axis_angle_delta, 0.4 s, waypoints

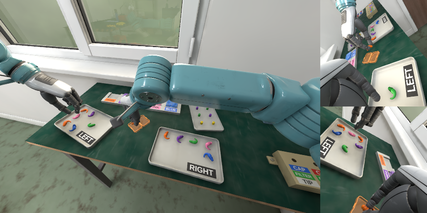R 511 165 57, 0 -1 -100, 61 79 -1, 0, tips 16 37 124, 16 57 125, 7 44 66. L 489 388 76, 1 -1 -100, -30 95 -1, 6, tips 15 -30 124, 16 -60 125, 6 -44 73. Base. Camera 283 20 357, 72 17 -67, 23 -97 0

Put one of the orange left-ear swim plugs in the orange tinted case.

right position: 0.0 0.0 0.0; rotation: 0.81 -0.58 0.05 0.2; thumb: 0.1 0.5 -0.2; index: 0.1 -0.4 -0.1; middle: 0.0 0.0 0.0
left position: -1.1 6.1 -1.1; rotation: 0.14 0.03 0.99 4.4; thumb: 0.0 -0.1 0.0; index: 0.0 -0.2 0.0; middle: 0.0 0.0 0.1
